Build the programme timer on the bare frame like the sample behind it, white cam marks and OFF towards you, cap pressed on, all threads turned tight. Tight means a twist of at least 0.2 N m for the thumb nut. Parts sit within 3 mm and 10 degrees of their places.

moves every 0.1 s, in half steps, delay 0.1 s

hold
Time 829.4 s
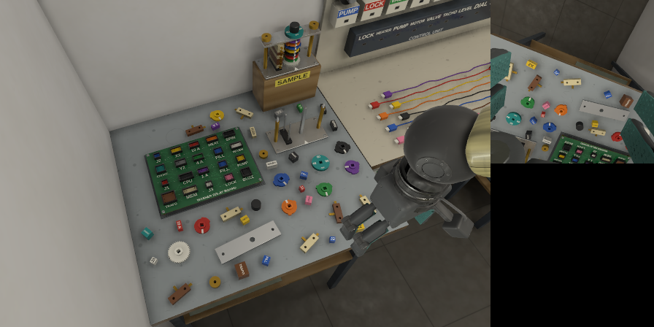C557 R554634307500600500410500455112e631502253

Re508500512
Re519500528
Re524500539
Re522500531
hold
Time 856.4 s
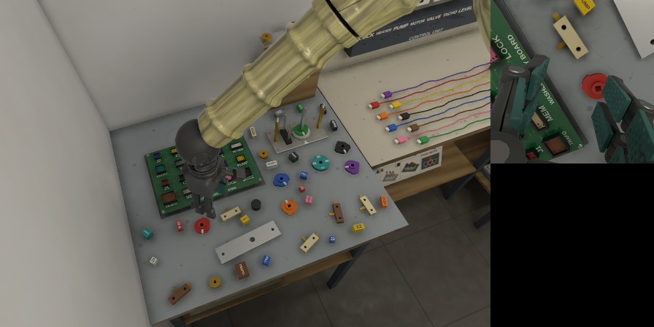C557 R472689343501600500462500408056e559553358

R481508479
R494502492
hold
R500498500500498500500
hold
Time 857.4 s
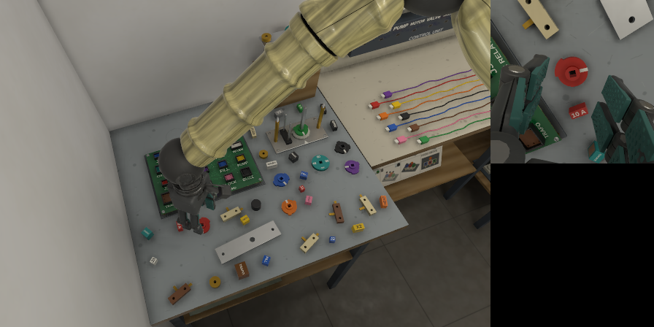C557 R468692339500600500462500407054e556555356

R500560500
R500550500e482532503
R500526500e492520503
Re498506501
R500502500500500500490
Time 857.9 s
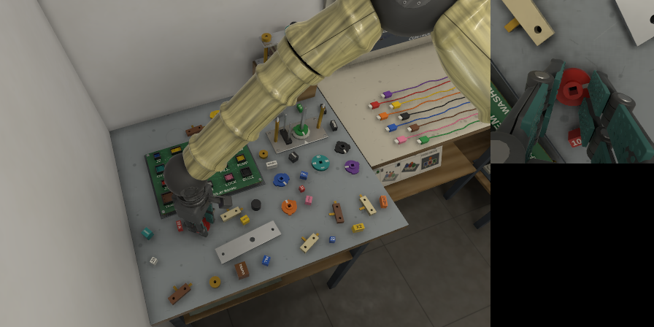C557 R468703339500600500462500407027e552561356

R499502498500500500482
hold
hold
hold
hold
R500476500
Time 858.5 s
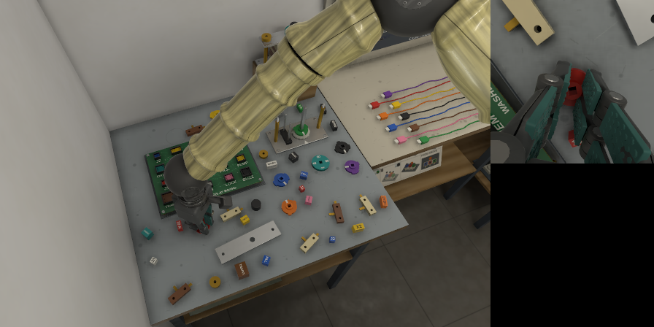C557 R468703339500600500462500407015e552561356

R500448500
R501424502e531456503
R507416507e539454507
R530424530500498500500e556454522
R554436557500494500500e575460538
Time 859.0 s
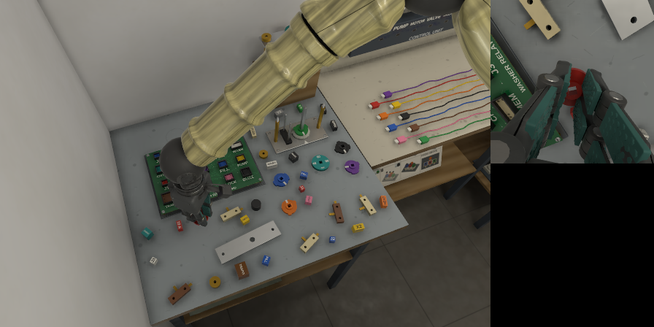C557 R471684342500600500463500407015e562550358

R569446576499492498500e588466546
R578454585499492498500e595472549
R581460585499492498500e596478548
R582464587500492500500e598482547
R583468589502492499500e597488542
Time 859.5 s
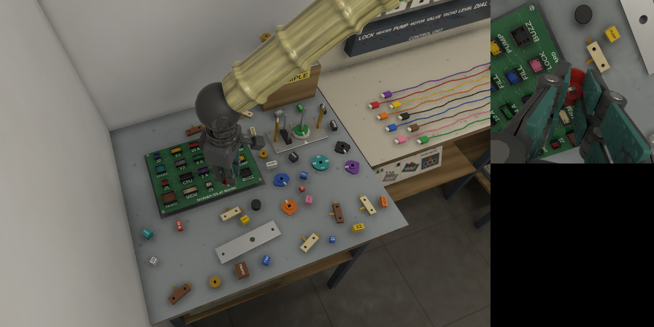C557 R492672365499600500470499405015e588542372

R586470589501492497500e597492538
R584472590501492497500e598496537
R584472590502492499500e598500532
R584478590500492500500e597504528
R584478590500492500500e595508525
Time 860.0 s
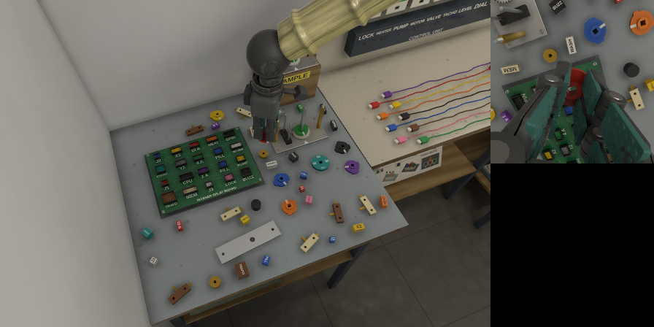C557 R516664390499600500478499403015e616542382

R585482592501492497500e592512524
R583488589501492497500e585518521
R567506573502494499500e565520516
R548522552502496499500e539522514
R524542527
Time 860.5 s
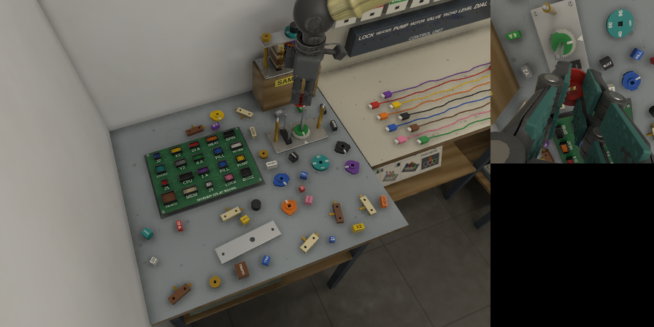C557 R536664411500600500484499401015e637547387

R507556507
R499550498
R499532498
R502514499
hold
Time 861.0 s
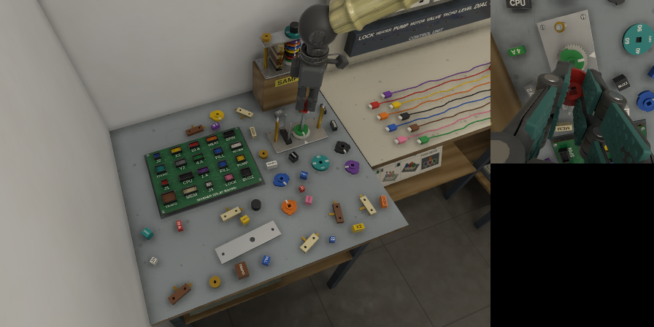C557 R536674412500600500484500401015e634551389

R500502500
hold
R500504500
R500524500
R500552500e485526513
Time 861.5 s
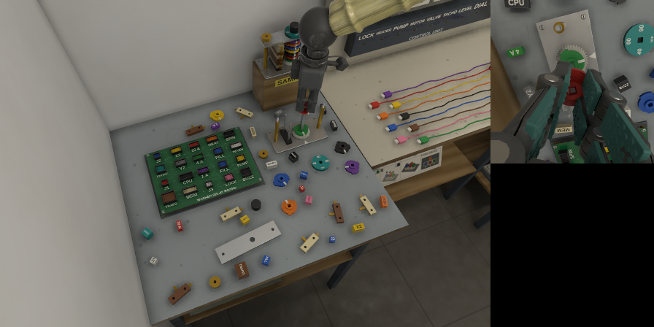C557 R536675412500600500484500401015e633551390

R500576500e476538519
R500586500e471540518
R500570500
R500546500
R500520500
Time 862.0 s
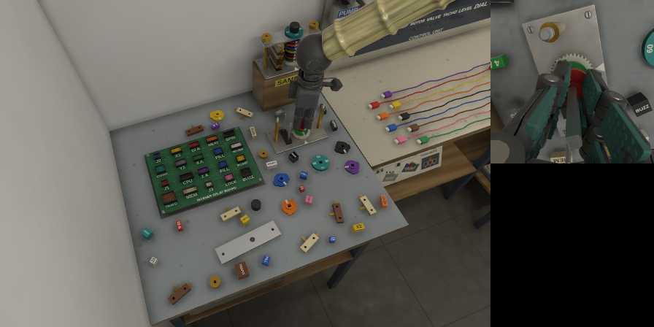C557 R536694412500600500484500401015e626560394

hold
hold
R500502500500500500511
hold
hold
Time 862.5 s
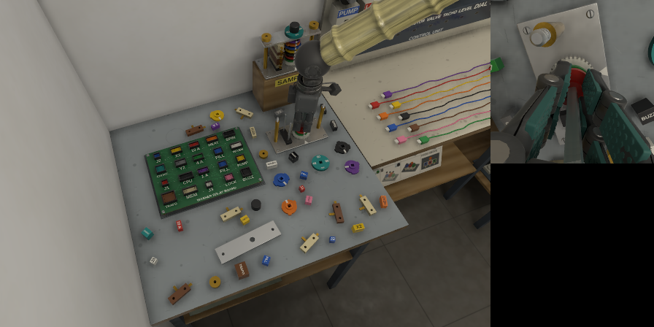C557 R536696412500600500484500401025e626561394

hold
hold
hold
R501478497
R501452497
R499422498e531468488
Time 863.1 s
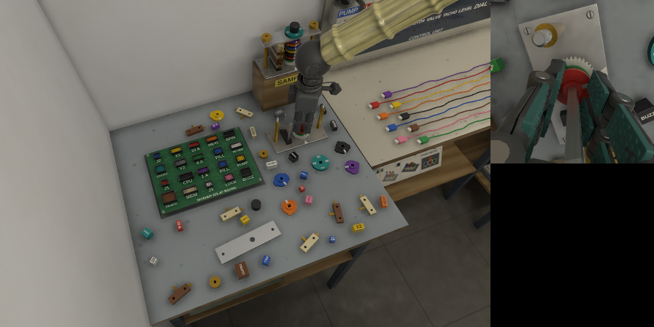C557 R536691412500600500484500401026e627558393

R499406498500500500530e539464485
R503404498e538460481
R514418493e541462482
R544450479e557470485
R575484468e574480488
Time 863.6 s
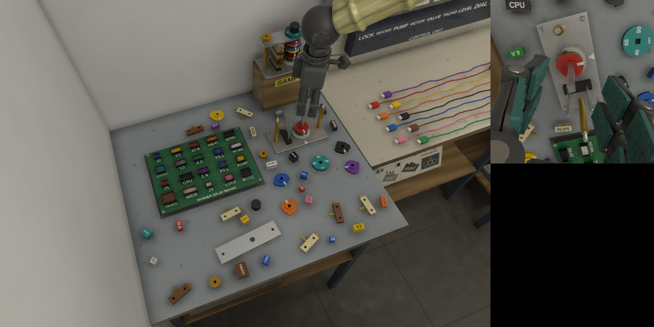C557 R539670411500600500484500401056e640548388

R589520460e576494491
R593548458e568506497
R579572463e545518505
R563582471e521524512
R536572482e499524513
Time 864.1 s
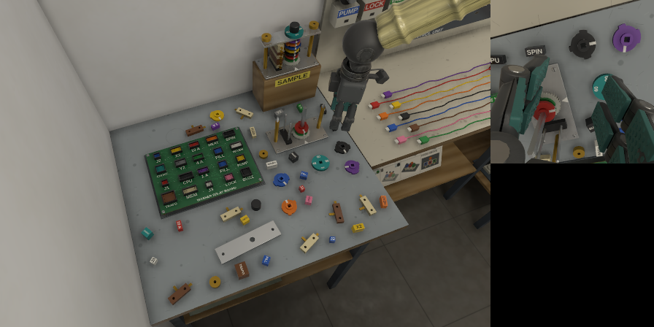C557 R562681401500600500484500401056e656550388

R516552491e488518511
R505526497e490510507
hold
hold
hold
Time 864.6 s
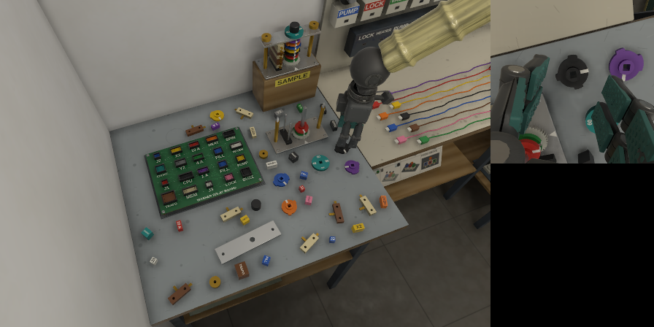C557 R566691400500600500484500401056e654553390

hold
R499500498
R498500497
hold
hold
hold
